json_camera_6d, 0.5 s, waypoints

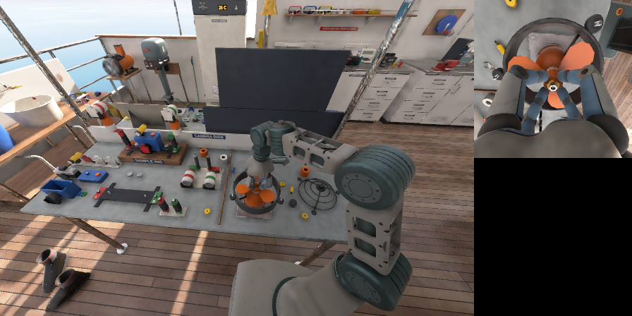R 88 109 691, 0 71 71, -72 49 -49, 30, tips 0 -24 156, 25 0 157, 0 25 157, -24 0 157. Base. Head 9 45. Camera 736, 0 -71 -71
{"arm": {"position": [0.088, 0.109, 0.691], "rotation": [0.689, 0.512, -0.512, -0.725, 0.489, -0.486], "gripper": 0.030, "thumb": [0.000, -0.024, 0.156], "index": [0.025, 0.000, 0.157], "middle": [0.000, 0.025, 0.157], "ring": [-0.024, 0.000, 0.157]}, "base": [0.000, 0.000, 0.000], "head": [0.162, 0.785]}

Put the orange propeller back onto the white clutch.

{"arm": {"position": [0.088, 0.111, 0.694], "rotation": [0.689, 0.513, -0.512, -0.725, 0.489, -0.486], "gripper": 0.015, "thumb": [0.000, -0.016, 0.153], "index": [0.008, -0.001, 0.149], "middle": [0.001, 0.008, 0.148], "ring": [-0.008, -0.001, 0.150]}, "base": [0.000, 0.000, 0.000], "head": [0.162, 0.785]}
